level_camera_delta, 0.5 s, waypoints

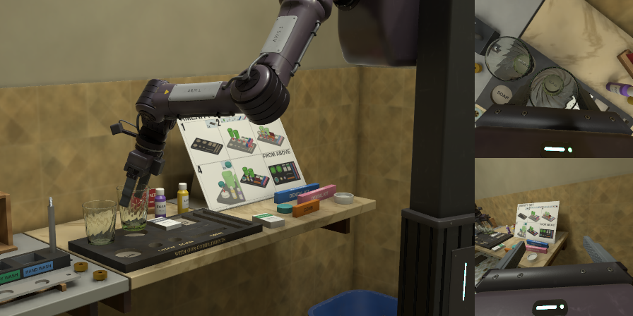R 590 250 1976, -95 7 29, 30 3 95, 110. L -248 382 1534, -33 94 9, 25 0 97, 75. Base. Camera 1290, 0 18 98, 100 0 0

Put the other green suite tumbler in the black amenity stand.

R500500500500500500500 L500518501500500500490 B500500500
